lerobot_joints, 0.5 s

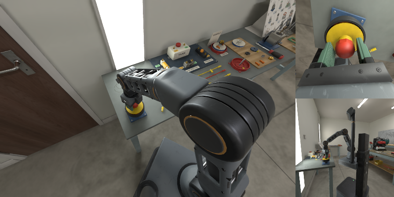R joints -66 21 106 0 53 165, 237 400 102, 0 0 -100, 99 -16 0, 52. Torso joints 417. Base. Head 27 58. Camera 1 198 631, 47 24 -85, 46 -89 0
{"j1.pos": -66.0, "j2.pos": 20.9, "j3.pos": 105.6, "j4.pos": 0.3, "j5.pos": 53.4, "j6.pos": 165.2, "grip.pos": 56, "t1.pos": 417.4, "forward.pos": 0.0, "left.pos": 0.0, "turn_left.pos": 0.0, "pan.pos": 27.4, "tilt.pos": 58.0}

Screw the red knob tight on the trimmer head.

{"j1.pos": -65.9, "j2.pos": 20.5, "j3.pos": 106.1, "j4.pos": 0.0, "j5.pos": 53.0, "j6.pos": 122.2, "grip.pos": 56, "t1.pos": 417.4, "forward.pos": 0.0, "left.pos": 0.0, "turn_left.pos": 0.0, "pan.pos": 27.4, "tilt.pos": 57.9}
